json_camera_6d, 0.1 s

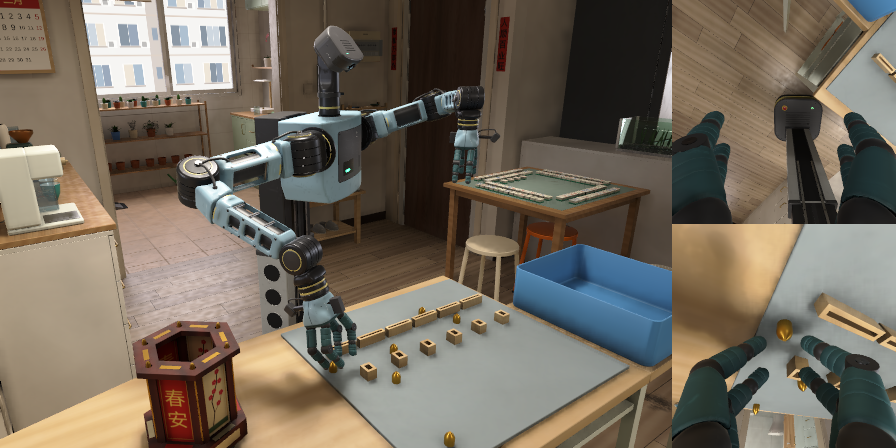R 5 268 1003, 34 94 11, 52 -28 81, 32, tips 19 -24 131, 19 24 131, -19 24 131, -19 -24 131. L 383 -148 1470, 1 95 32, -37 30 -88, 112, tips 19 66 131, 19 -66 131, -19 -66 131, -19 66 131. Base. Camera 620, -1 -95 -32
{"right": {"position": [0.005, 0.268, 1.003], "rotation": [-0.788, 0.217, 0.576, 0.515, -0.280, 0.810], "gripper": 0.032, "thumb": [0.019, -0.024, 0.131], "index": [0.019, 0.024, 0.131], "middle": [-0.019, 0.024, 0.131], "ring": [-0.019, -0.024, 0.131]}, "left": {"position": [0.383, -0.148, 1.470], "rotation": [0.931, 0.104, -0.351, -0.366, 0.299, -0.881], "gripper": 0.112, "thumb": [0.019, 0.066, 0.131], "index": [0.019, -0.066, 0.131], "middle": [-0.019, -0.066, 0.131], "ring": [-0.019, 0.066, 0.131]}, "base": [0.000, 0.000, 0.000]}

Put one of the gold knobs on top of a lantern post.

{"right": {"position": [0.005, 0.282, 1.008], "rotation": [-0.788, 0.218, 0.576, 0.515, -0.280, 0.810], "gripper": 0.033, "thumb": [0.019, -0.025, 0.131], "index": [0.019, 0.024, 0.131], "middle": [-0.019, 0.024, 0.131], "ring": [-0.019, -0.024, 0.131]}, "left": {"position": [0.383, -0.148, 1.470], "rotation": [0.931, 0.105, -0.350, -0.366, 0.299, -0.882], "gripper": 0.112, "thumb": [0.019, 0.066, 0.131], "index": [0.019, -0.066, 0.131], "middle": [-0.019, -0.066, 0.131], "ring": [-0.019, 0.066, 0.131]}, "base": [0.000, 0.000, 0.000]}
